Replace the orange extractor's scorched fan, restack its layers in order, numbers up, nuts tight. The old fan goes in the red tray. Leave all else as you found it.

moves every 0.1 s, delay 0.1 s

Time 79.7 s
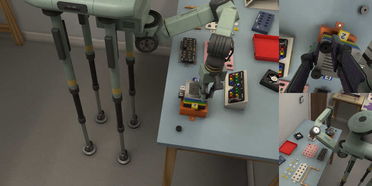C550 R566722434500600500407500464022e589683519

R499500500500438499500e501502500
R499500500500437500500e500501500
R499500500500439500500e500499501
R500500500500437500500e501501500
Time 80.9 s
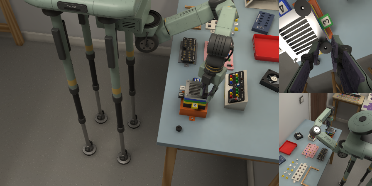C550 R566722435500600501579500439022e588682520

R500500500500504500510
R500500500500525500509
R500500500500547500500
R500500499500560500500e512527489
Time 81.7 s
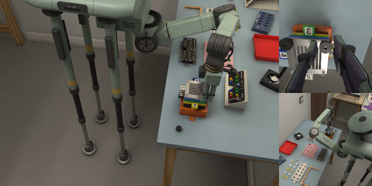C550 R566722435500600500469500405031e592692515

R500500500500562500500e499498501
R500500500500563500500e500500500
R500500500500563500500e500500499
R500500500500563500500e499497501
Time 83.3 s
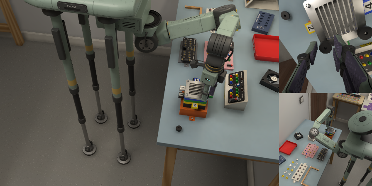C550 R566722434500600500570500572031e592692515

R500500500500553499487e498496501
R500500500500513500500e494485507
R500499500500467500500
R500500500500443500500
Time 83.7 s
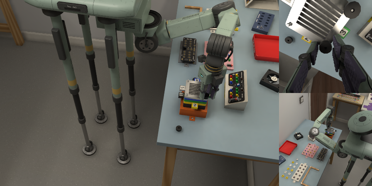C550 R566722435500600500583500556023e590687517

R500500500500438500500e493486506
R500500500500438500500e499497502
R500500500500438500493e500500501
R500500500500438500504e500499501
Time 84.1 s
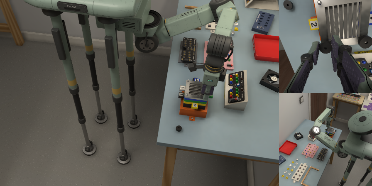C550 R566722434500600500510500600022e589683519

R500500500500437500500e501502500
R500500500499437500500e501502500
R500500500499437500500e500500501
R500500501500437500500e500500501
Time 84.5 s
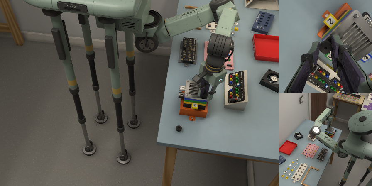C550 R566722434500600500427500568022e589683519

R500500501500439500500e501502500
R500500501500439500500e499498501
R499500500500437499500e499498501
R499500500500437499500e499498501
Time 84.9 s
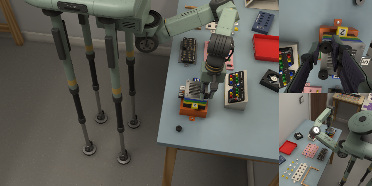C550 R566722434500600500401500487022e589683519

R499500500500438500500e499498501
R500500500500437500500e500500501
R500500500500439500500e501502500
R499500500500438500500e500500500
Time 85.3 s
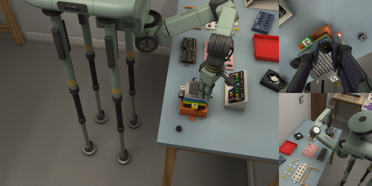C550 R566722435500600500448500414022e589683519

R499500500500437500500e500499500
R499500500500438500500e501502499
R500500500500437500500e498497501
R500500500500438500500e498497501
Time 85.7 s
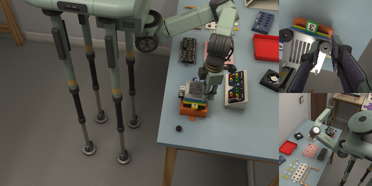C550 R566722435500600500546500411022e588683519

R500500500500442499500e496492503
R500500500500463500500
hold
hold
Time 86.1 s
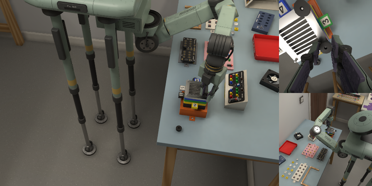C550 R566722435500600500579500439022e587680520

hold
R500500500500525500510
R500500500500550500509
R500500500500561500500e513528488
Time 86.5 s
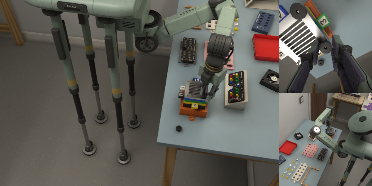C550 R566722435500600500554500416028e589684519

R500500500500562500500
R500500500500562500500e508520490
R500500500500563500500e503508494
R500500500500562499500e500500499
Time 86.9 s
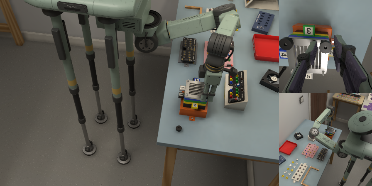C550 R566722435500600500457500410031e593692515

R500500500500561500500e500500499
R500500500500561500500e500501499
R500501500500562500500e499497501
R500500500500562500500e500500499
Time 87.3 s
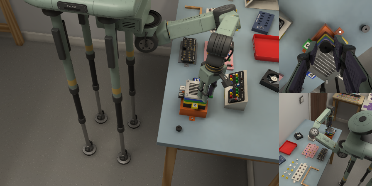C550 R566722435500600500406500466031e592692515

R500500500500561500500e500500499
R500500500500562500500e499498501
R500500500500562500500e500500499
R500500500500563500500e500500500
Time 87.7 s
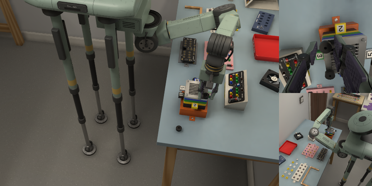C550 R566722435500600500415500552031e593692515

R500500500500562500500e500502498
R500500500500562500500e500501499
R500500500500561500500e499497501
R500500500500562500500e500500499
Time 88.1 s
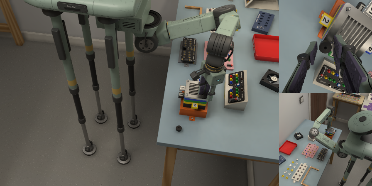C550 R566722435500600500488500599031e592692515

R500500500500561500500e500501499
R500500500500563500500e499497500
R500500500500563500500e500500499
R500500500500563500500e500500499
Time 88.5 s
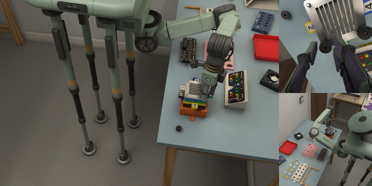C550 R566722435500600500569500572031e593692515

R500501500500554500487
R500500500500512499500e498495502
R499500500500467500500
R500499500500443500500
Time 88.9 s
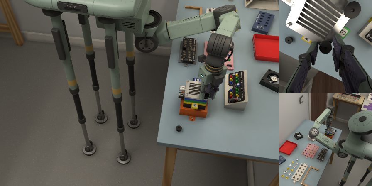C550 R566722434500600500583500555023e592690516

R500499500500438500500
R500499500500437500500e493484507
R500499500500437500493e498495502
R500499501500438500504e499498501
